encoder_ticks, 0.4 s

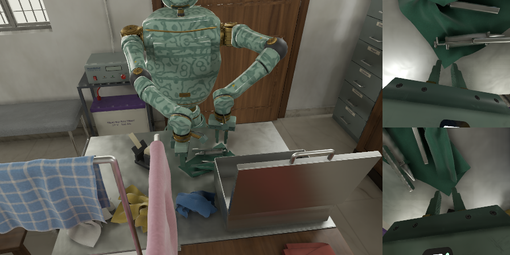R joints 84 -7 -84 35 104 -99 -12, 604 -9 34, 0 -1 -100, 99 -11 0, 27. L joints 106 30 -124 100 110 -69 73, 482 158 33, 0 0 -100, -23 -97 0, 24. Torso joints 292. Base. Camera 1381 25 769, -81 0 -59, 3 100 -3
2999,1970,1092,2441,3237,927,1911,27,3259,2385,634,3183,3303,1263,2883,24,292,0,0,2048

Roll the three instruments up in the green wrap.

2982,1948,1091,2393,3214,959,1873,27,3231,2378,631,3167,3274,1281,2880,24,292,0,0,2048
